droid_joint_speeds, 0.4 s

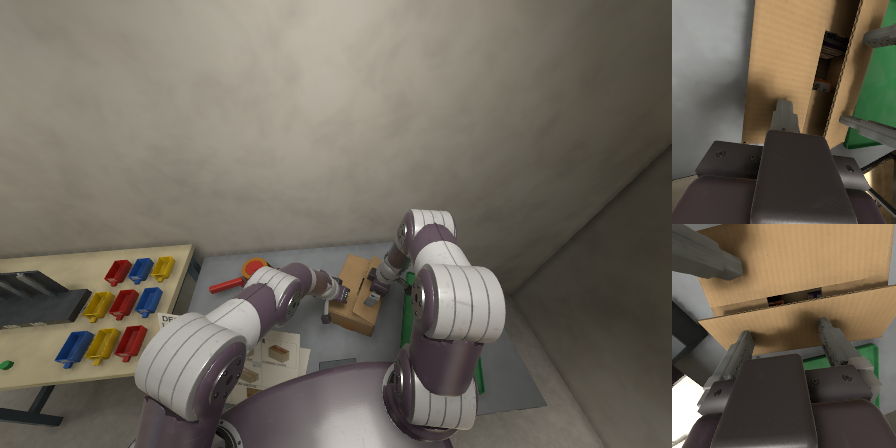R joints 20 25 69 69 45 18 -116, 409 -265 142, 14 18 -97, 80 -60 0, 94. L joints -38 43 65 42 57 13 -51, 422 -155 121, 17 -38 -91, -60 -77 21, 0. Torso joints 865. Base. Camera 18 -23 961, 66 -18 -73, -26 -97 0

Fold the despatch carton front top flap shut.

[-0.04, 0.25, 0.06, -0.27, 0.10, -0.03, -0.06, 0.00, 0.00, 0.01, -0.02, 0.00, -0.01, 0.00, 0.01, 1.00, 0.000, 0.000, 0.000, 0.000]
